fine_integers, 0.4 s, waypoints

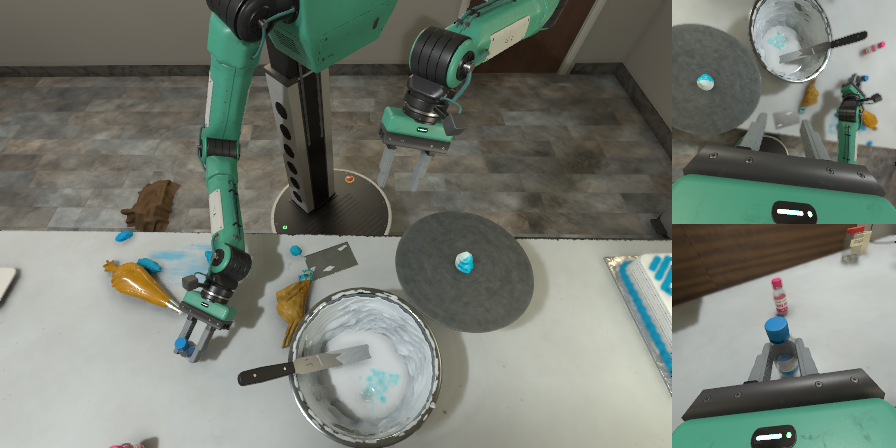R 382 -741 61, 35 -88 -33, -93 -37 0, 32. L 520 -269 352, 10 -41 -91, -66 -71 25, 50. Camera 759 -627 843, -42 36 -83, 68 73 -3
38236,-74056,6141,17730,-11968,12575,3224,52015,-26903,35215,25958,-9433,3380,4982

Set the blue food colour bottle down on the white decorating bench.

38096,-74247,4070,17412,-12257,12304,2695,51993,-26891,35208,25959,-9433,3378,4982
